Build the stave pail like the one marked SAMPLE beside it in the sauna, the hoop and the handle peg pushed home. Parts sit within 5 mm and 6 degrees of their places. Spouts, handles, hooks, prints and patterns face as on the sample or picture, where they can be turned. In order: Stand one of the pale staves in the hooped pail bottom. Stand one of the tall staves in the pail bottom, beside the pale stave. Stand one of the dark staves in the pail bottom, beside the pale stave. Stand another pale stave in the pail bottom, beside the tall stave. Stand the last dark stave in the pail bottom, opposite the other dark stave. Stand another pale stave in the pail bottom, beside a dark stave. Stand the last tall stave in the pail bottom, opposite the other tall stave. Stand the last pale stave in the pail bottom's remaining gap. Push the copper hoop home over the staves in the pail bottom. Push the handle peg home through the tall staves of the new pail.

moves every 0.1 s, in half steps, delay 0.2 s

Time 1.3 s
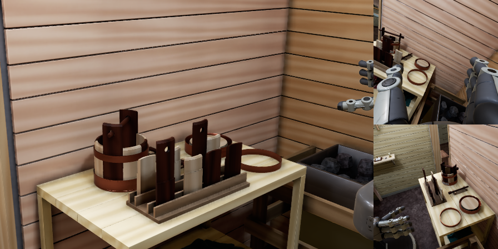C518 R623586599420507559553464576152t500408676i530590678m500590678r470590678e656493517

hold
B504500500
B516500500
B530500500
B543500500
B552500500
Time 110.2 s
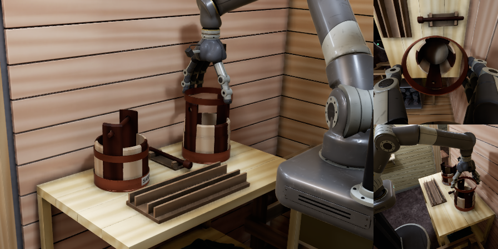C518 R519603648500600500437500578152t500409676i530582679m500587678r470581679e581508575

R500536500502500500500e504512511
R502540500e504512513
R502542502
R500540500500500500500
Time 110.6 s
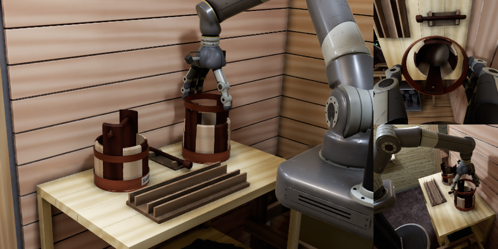C518 R518609648500600500437500578152t500409676i530582679m500587678r470581679e581510577

R500536498
R500522500
hold
R500500500t500531508i500483504m500475506
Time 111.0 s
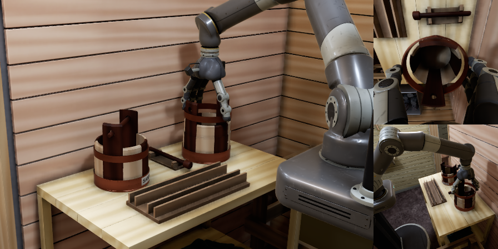C518 R519618648500600500437500578152t500409676i530582679m500587678r470581679e580513580

hold
hold
R500502500
R500506500
R500510500
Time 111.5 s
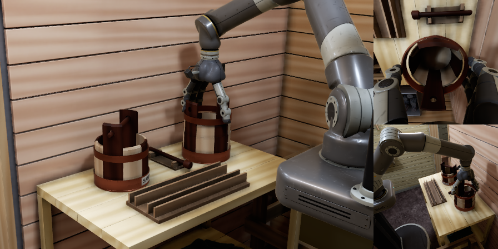C518 R519619648500600500437500578152t500408675i530581679m500587678r470581679e580513580

R502512500
R502512500
R500510500
R500510500
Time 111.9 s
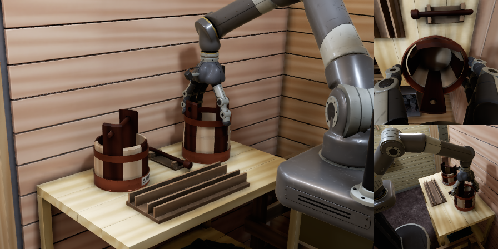C518 R519621648500600500437500578152t500408675i530581679m500587678r470581679e580514580

R500512500
R500512500
R500512500
R502510500
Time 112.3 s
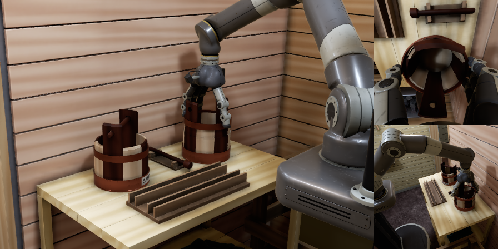C518 R519623648500600500437500578152t500408675i530581679m500587678r470581679e580515581

R502510498
R500514498
R500516498
R502518500
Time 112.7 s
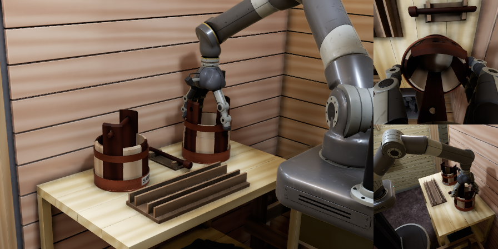C518 R519625648500600501437500578152t500408675i530581679m500587678r470581679e580515582

R504520499
R504518501
R504518501
R502518500
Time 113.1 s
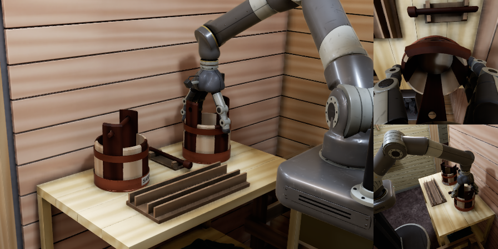C518 R519628648500600500437500578152t500408675i530581680m500587678r470581679e579516582

R502518500t500530508m500474506
R502520502
R502520500
R502522500
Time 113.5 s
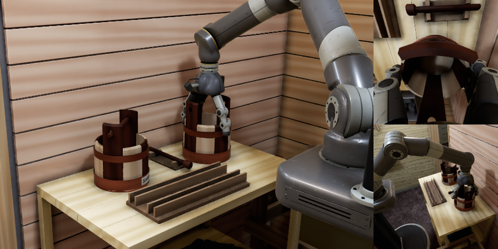C518 R519630648501600500437500578152t500408675i530581680m500587678r470581679e579517583

R504526499
R504532499t500538509i500486503m500481505r500485503
R504536499
R502540500
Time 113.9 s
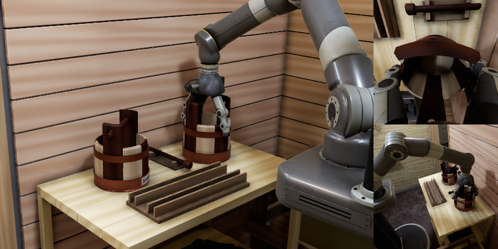C518 R519630648500600500437500578152t500407675i530581680m500586678r470580679e579518584

R502544500
R502546500e506516513
R499502504500500500500
R500502502
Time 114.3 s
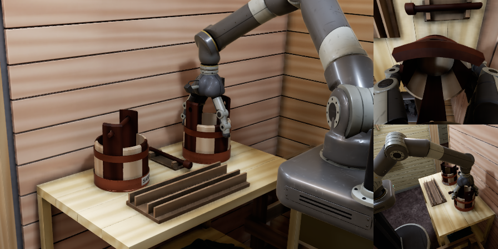C518 R519631648501600500437500578152t500408675i530582679m500587678r470581679e579518584

hold
hold
hold
hold
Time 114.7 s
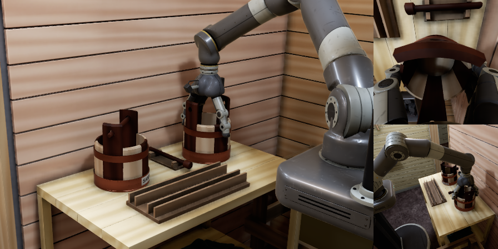C518 R519631648501600500437501578152t500409675i530582679m500588678r470582679e579518584

R500504500
Rt500531508i500487503m500483505r500486503
R502502500t500513504i500495501m500493502r500494501
Rt500499500i500501500m500501500r500501500
R502500500t500498500i500502500m500502500r500502500
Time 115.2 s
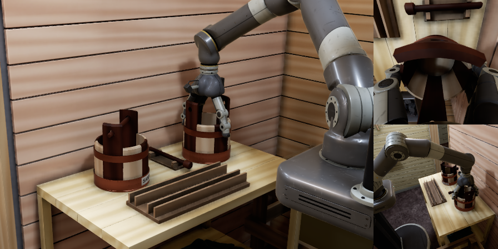C518 R519631648501600500437501578152t500408675i530582679m500588678r470582679e579518584

Rt500497500i500502501m500502501r500502501
Rt500497499i500503501m500503500r500503501
Rt500492495i500511496m500507496r500512496
Rt500492495i500511495m500507496
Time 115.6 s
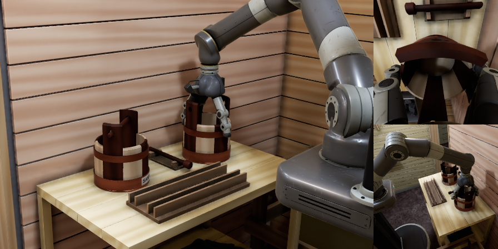C518 R519631648501600500437501578152t500405675i530586679m500592677r470585678e580518584

Rt500496498i500508496m500504498
Rt500501500
Rt500502501m500499500
Rm500499500
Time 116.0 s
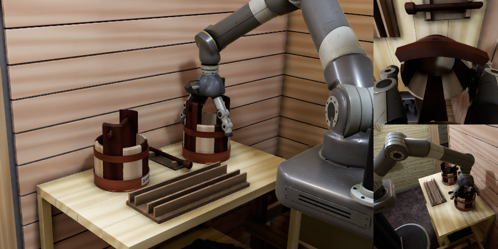C518 R519631648501600500437500578152t500398671i530597675m500599674r470596675e580518584

Rt500499500i500501499r500502499
R498482500t500498499i500503498m500502499r500503498
R498458500500500502500
R498438498i500502499
R500426498
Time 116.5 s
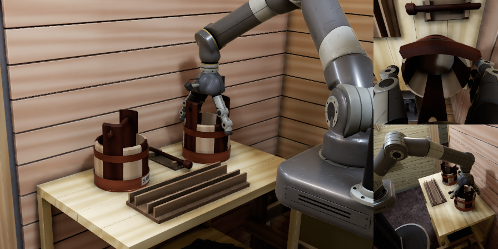C518 R519628648500600500437500578152t500399671i530599673m500598674r470598674e580517583

R498420500
R498418500
R500424500500500500500
R500434500
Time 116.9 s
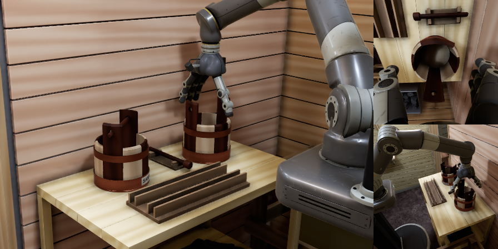C518 R519612648499600501437499578152t500398671i530600673m500599673r470599673e581511578

R500458500
R500486500
hold
hold
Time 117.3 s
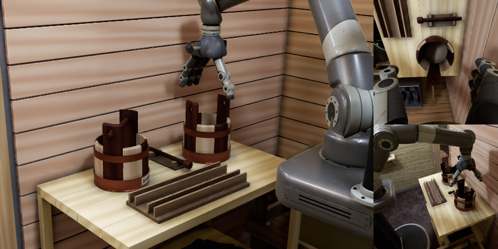C518 R519600648499600501437499578152t500398671i530600673m500599673r470600673e581507574

hold
Rt500501500i500503499m500499500r500503499
Rt500503502i500510495m500497502r500510495
Rt500506504i500517490m500494504r500515492
Rt500508505i500519487m500493505r500519487
Ri500515489m500494503r500513491
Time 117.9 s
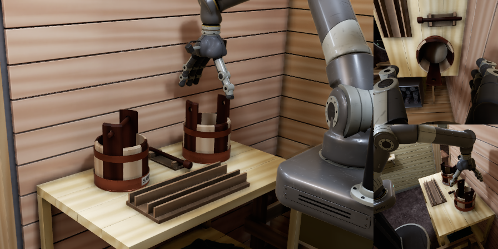C518 R519600648499600501437499578152t500399671i530604671m500598674r470603671e580507574

Ri500509493r500510493
Rr500505496
Rr500503498
R500500498500498500500t500503500m500497500
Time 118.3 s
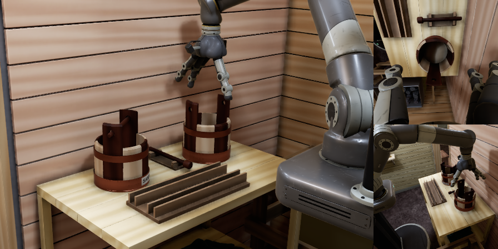C518 R519600648499600501437499578152t500406676i530623658m500591678r470622659e580507574

R501500486500486502500t500511500m500489500
R505500471501470506500t500511500m500488500
R509498458502456510500t500510499m500489500
R507498450502450512500t500508499m500489500
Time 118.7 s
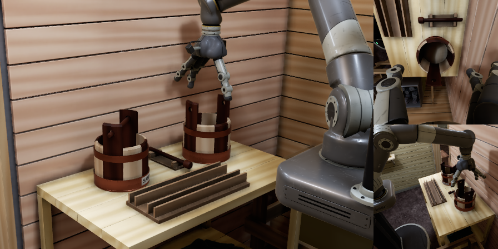C518 R518600647499600501434499575151t500411677i530625657m500586678r470625657e581506573

R507500448504448511500t500507500m500489500e546476473
R507500448504446509500t500507500m500489500e546478475
R509500450504448509500t500507500m500489500
R507502450506448511500t500507500m500489500
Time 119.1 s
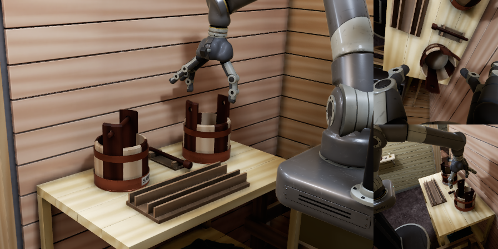C518 R520600636490600501411491545124t500423676i530625657m500571678r470625657e591500567

R505504448508448511500t500508500m500489500
R503508451508448511500t500508500m500488500
R496520454508448511500t500509500m500488500
R486536458510450510500t500509500m500488500
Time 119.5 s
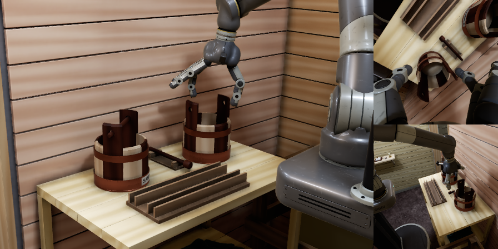C518 R521600625482598501402482505103t500431676i530625657m500558678r470625657e599495560

R474558466512452510500t500509500m500488500
R462578472512456510500t500509500m500488500e513538550
R456588480510460508500t500509500m500488500
R454588484510464508500t500509500m500494500
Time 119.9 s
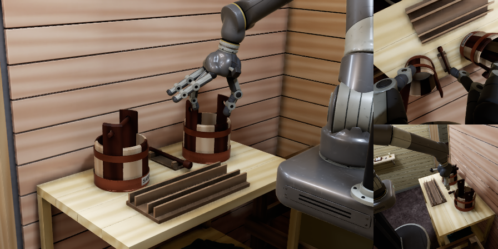C518 R518608616474597501410476465080t500440676i530625657m500543678r470625657e605496561

R455586486512468508500t500511500m500494500
R461586487511472506500t500511500m500496500
R474578492507482505500t500512500
R489566498503492504500t500512499
